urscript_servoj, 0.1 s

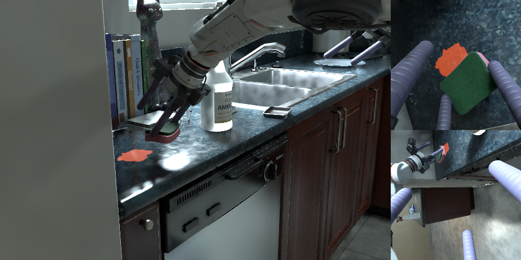R joints 136 68 57 142 72 32 51, 502 -56 230, 51 70 -50, 58 -71 -40, 116. L joints 116 52 55 95 54 61 17, 778 343 86, 61 11 -79, -23 -92 -31, 85. Torso joints 733. Camera 115 1074 349, 58 -77 -28, -80 -60 -2
servoj([2.3650, 1.1944, 0.9877, 2.4739, 1.2596, 0.5521, 0.8889]) # right
rq_move(0) # right
servoj([2.0279, 0.9040, 0.9537, 1.6634, 0.9386, 1.0634, 0.2924]) # left
rq_move(67) # left
set_torso([0.733])

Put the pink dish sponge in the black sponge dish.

servoj([2.3917, 1.2894, 0.9587, 2.4365, 1.4518, 0.5798, 0.6206]) # right
servoj([2.0691, 0.9175, 0.9431, 1.7558, 0.8953, 1.1154, 0.3459]) # left
rq_move(68) # left
